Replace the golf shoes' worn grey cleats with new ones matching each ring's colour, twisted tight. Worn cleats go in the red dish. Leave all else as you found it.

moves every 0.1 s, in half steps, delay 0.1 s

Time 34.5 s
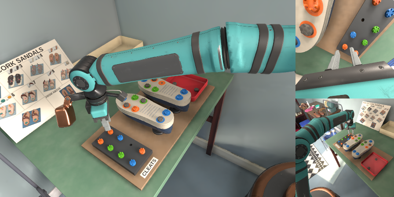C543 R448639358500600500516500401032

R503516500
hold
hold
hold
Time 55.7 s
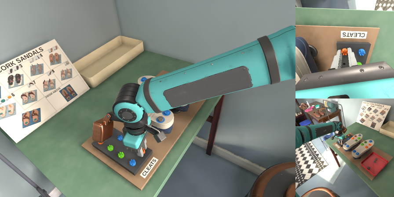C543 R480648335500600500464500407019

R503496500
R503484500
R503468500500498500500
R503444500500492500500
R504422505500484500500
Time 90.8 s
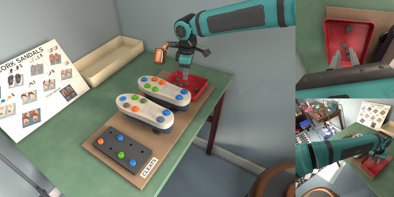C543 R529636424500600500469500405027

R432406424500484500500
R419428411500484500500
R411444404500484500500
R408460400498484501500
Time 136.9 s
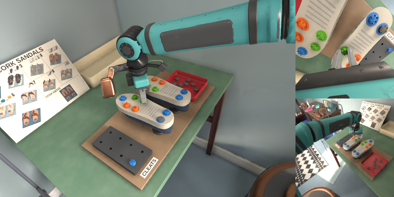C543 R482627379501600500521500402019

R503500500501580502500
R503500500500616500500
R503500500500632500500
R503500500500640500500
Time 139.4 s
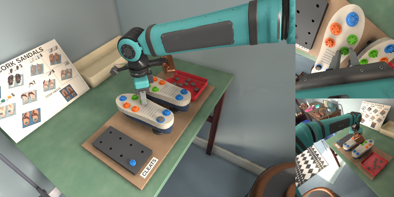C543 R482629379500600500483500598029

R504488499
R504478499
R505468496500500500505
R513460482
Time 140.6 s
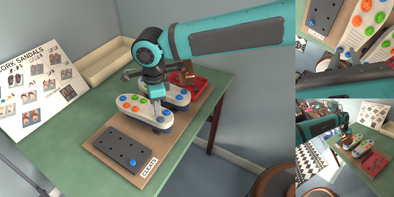C543 R496621357500600500483500599032

R512514483
hold
hold
hold
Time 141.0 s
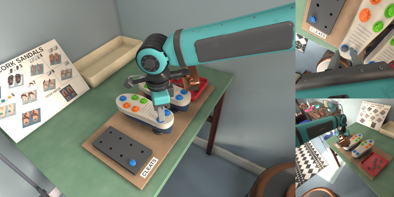C543 R498624354500600500484500599032

hold
R503510500
R502520499
R502524499
R502520499
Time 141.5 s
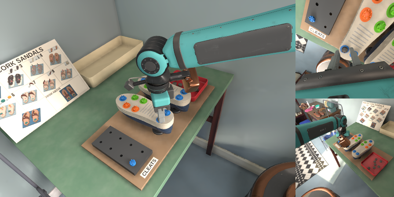C543 R498626354500600500484500599032

hold
hold
hold
R503498500500498500468
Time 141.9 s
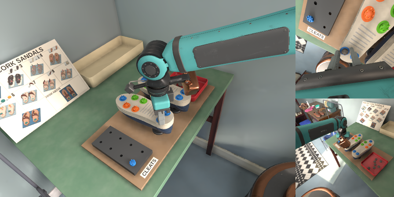C543 R498628353500600500484500599032

hold
hold
hold
R503498500500496500500
R503498500500472500500
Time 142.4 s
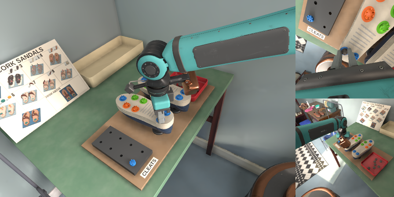C543 R498628354500600500483500599019

R503496500500444500500
R503496500500408500500
R503496500500384500500
R503496500500370500500
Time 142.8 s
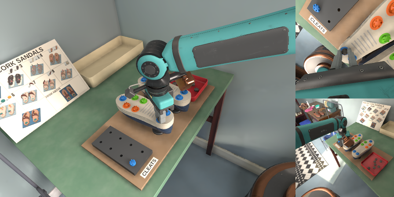C543 R498628354500600500450500587019

R503496500501366502500
R503496500501364502500
R503494500501364502500
R503494500500364500500
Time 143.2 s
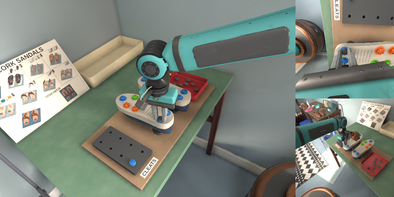C543 R498628354500600500403500525019

R503494500500366500500
R503494500500366500500
R503494500500364500500
R503494500500364500500
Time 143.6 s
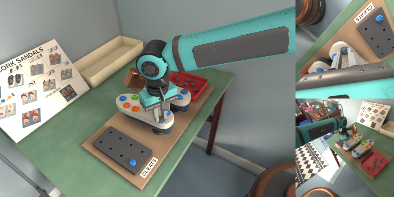C543 R498628354500600500414500449019

R503494500500364500500
R503494500498364501500
R503494500500366500500
R503492500500376500500
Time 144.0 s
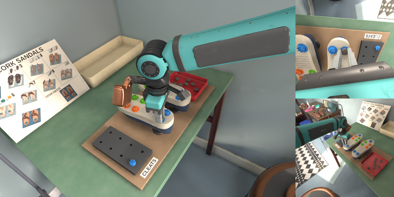C543 R498628354500600500478500403019

R503492500500392500500
R503492500500428500500
hold
R503496500500488500500
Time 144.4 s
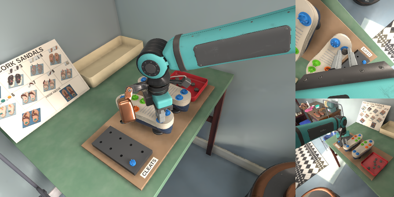C543 R498627354500600500534501406019

R502498499
hold
hold
hold
R503480500
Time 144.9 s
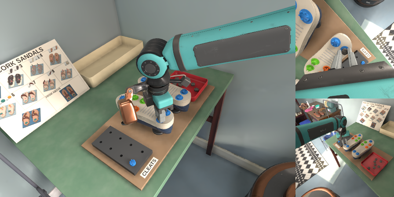C543 R498627354500600500537500407019

R505460503500502500500
R516440520500514500500
R528434542500528500500
R546444574500538500500
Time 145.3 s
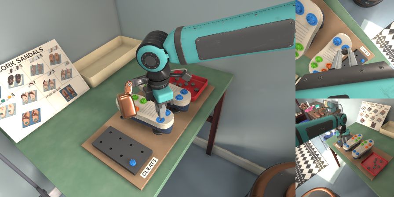C543 R499621355500600500533500406019

R558456599500542500500
R569470616500542500500
R574482622500542500500
R574492622502542499500
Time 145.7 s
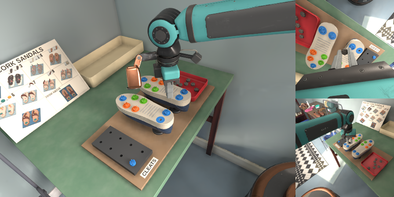C543 R508614372500600499509500400019

R574500622502542499500
R574510622502542499500
R573524621502542499500
R568544615502542499500
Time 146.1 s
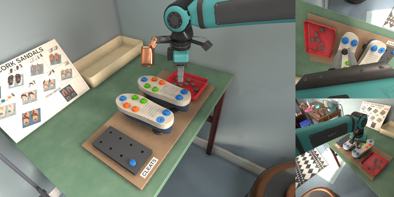C543 R520614392500600499485499401019

R563566605502542499500
R553590589502542499500
R542608569503542500500
R528616544503542500500
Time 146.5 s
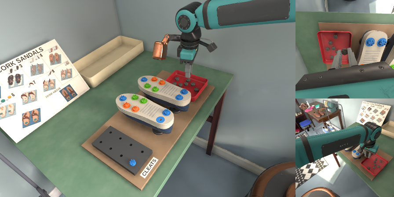C543 R530626410500600499460499408019

R517612525503540500500
R507594509500528500500
R504574502
R502548499500504500500
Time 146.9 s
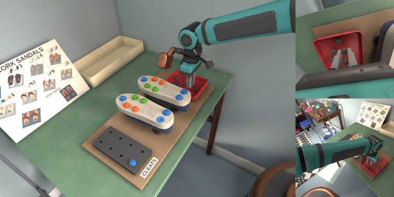C543 R533644414500600500442500418019

R502528499501500502510
R502510499501500502508
hold
R502498499500500500500
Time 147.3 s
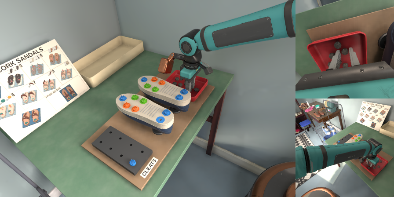C543 R533650414500600500441500419027

hold
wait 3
R499498498
hold
hold
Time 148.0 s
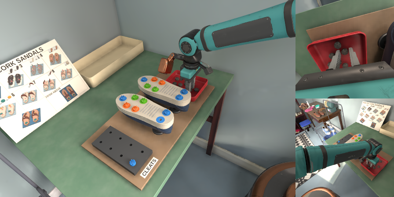C543 R533650414500600500442500419027

R502498499
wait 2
R502480499
R502460499
R500434497500498500500
R497414492500496500500
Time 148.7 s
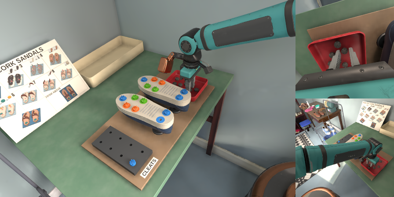C543 R533647414500600500442500419027

R489398480500494500500
R477388465500492500505
R465394443500492500500
R452406423500492500500
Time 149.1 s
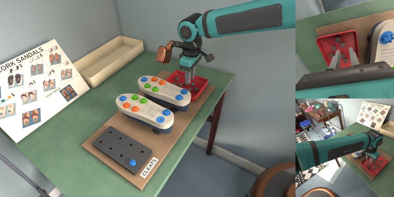C543 R531632412500600500444500417027

R441430409500494500500
R435450399500492500500
R430470392500492500500
R429482388500492500500
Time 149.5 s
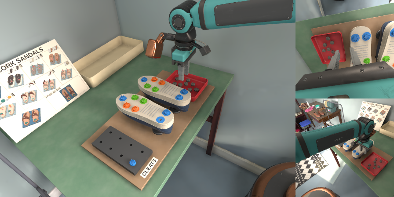C543 R522619398500600501448501415032

R426492388498494501500
R428496386498494501500
R428498386498494501500
R428500386498492501500
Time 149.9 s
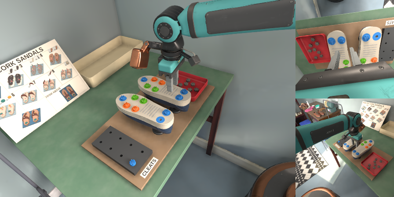C543 R508617376500600501452501412032

R427502389498492501500
R427504389498492501500
R427508389498492501500
R429514388498494501500
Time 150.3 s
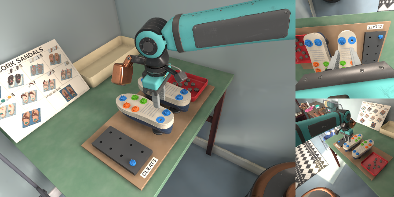C543 R496617360500600501456501410032

R430522390498494501500
R430530392500494500500
R433544397500492500500
R438558403498492501500
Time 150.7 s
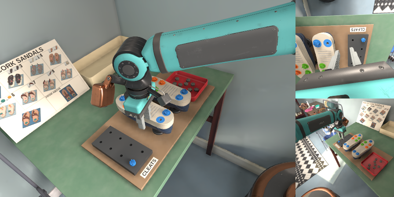C543 R484620341500600501459501409032

R449572420498492501500
R461580439498494501500
R476580460
R488570479
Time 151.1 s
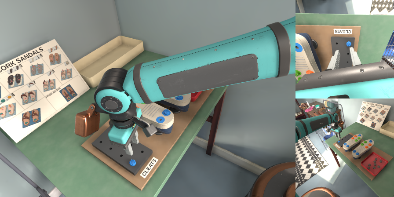C543 R474632326500600501463501407032

R497550490
R502530496
R503514500
hold
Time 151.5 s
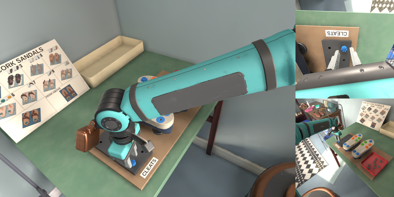C543 R472643324500600500464500407032

hold
hold
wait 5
R501508502500498500500
R502518503
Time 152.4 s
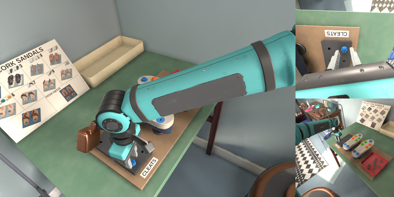C543 R472643324500600500464500407032

R502524503
R501520502
hold
hold
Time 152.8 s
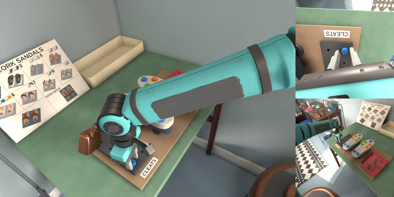C543 R472647324500600500465500406032

hold
R504496499500500500468
hold
R503498500
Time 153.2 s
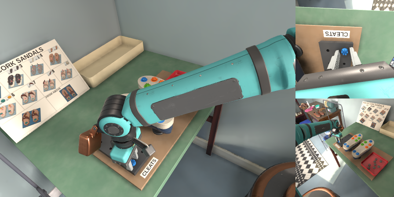C543 R472648324500600500465500406026

hold
R500490500
R502478499
R503458500500494500500
R504438502500486500500
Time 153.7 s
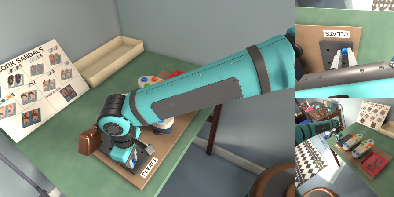C543 R472647324500600500465500406019

R509416508500478500500
R517396518500474500500
R533390535500472500500
R551398554498472501500
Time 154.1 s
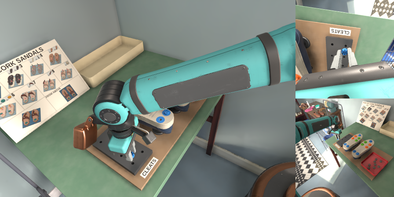C543 R473635325500600500475500403019

R567426575500470500500
R578454589500470500500
R583480595500472500500
R582494593500472500500
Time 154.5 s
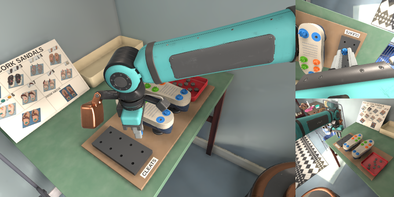C543 R483621336500600500492500400019

R572502581500478500500
R558510564502486499500
R539516543
R523518523
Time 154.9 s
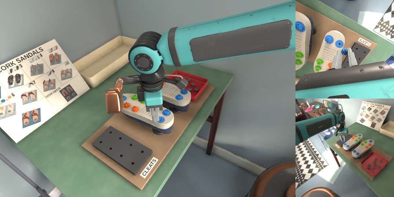C543 R496621352500600499506499400019

R510514510
hold
hold
hold
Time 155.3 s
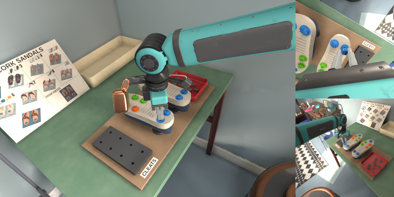C543 R498624354500600500506500400019

R502498499
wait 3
R503504500
R504512499
R504516499
R503514498
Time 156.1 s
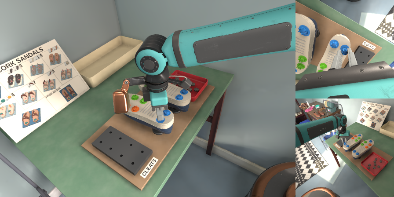C543 R498625354500600500506500400019

R502512499
R502510499500506500500
R503506500500540500500
R503500500501580502500
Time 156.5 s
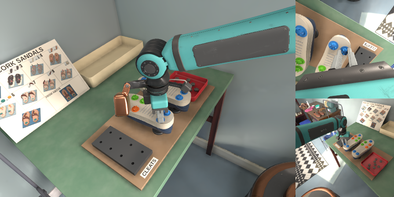C543 R498628353500600500506500400019

R503500500501616502500
R503500500501632502500
R502500499501638502500
R502500499501640502500
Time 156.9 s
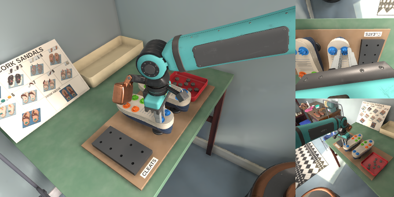C543 R498628354500600500451500413019

R502500499500642500500
R502500499500642500500
R502500499500642500500
R502500499500642500500
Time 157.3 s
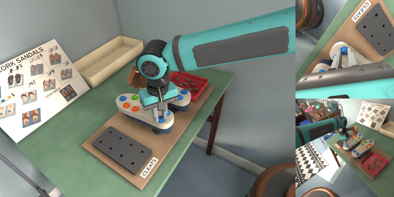C543 R498628354500600500403500477019

R502500499500642500500
R502500499500640500500
R502500499500640500500
R502500499500638500500
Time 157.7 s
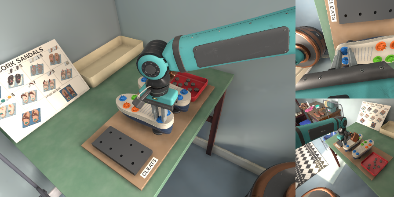C543 R498628354500600500423500564019

R502500499500624500500
R502500499500602500500
R502500499500574500500
R502500499500550500500
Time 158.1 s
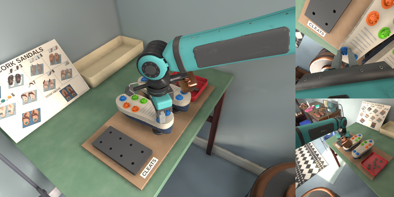C543 R498628354500600500476500597019

R502498499500528500500
hold
hold
hold
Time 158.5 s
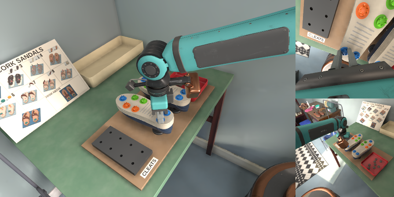C543 R498628354500600500497500600019

R503498500500502500510
R503496500500500500508
R503494500
R503490500
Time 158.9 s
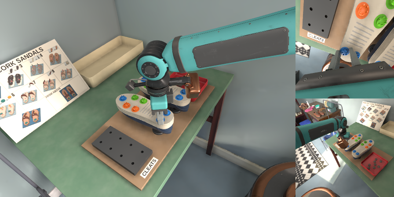C543 R498629354500600500498500600027

R503478500
R503462500500498500500
R506436498
R512412496500498500540
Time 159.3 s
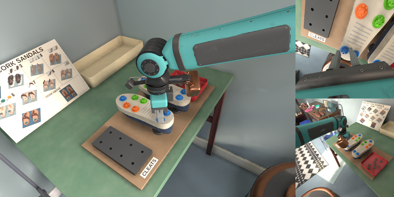C543 R498626354500600500498500600027

R527392492500500500540
R546382487500500500540
R563392480500500500520
R572410478
